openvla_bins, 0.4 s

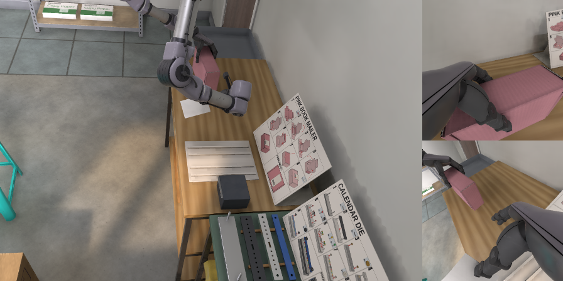R 16 -176 1551, -77 26 58, 54 -22 81, 96, tips 16 -8 123, 26 106 124, 5 106 125, -11 40 66, -27 38 59. L -23 -415 1820, 2 92 38, -96 13 -25, 69, tips 19 3 125, 24 -81 126, 5 -80 126, -14 -80 122, -36 -83 107. Base. Camera 2039, 14 -66 -73

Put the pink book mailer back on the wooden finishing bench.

128 128 128 128 128 128 255 127 128 128 128 128 128 128 128 128 128 128 128 128 128 128 128 128 128 128 128 128 143 128 128 128 128 129 128 128 128 128 128 128 128 128 129 128 138 126 133
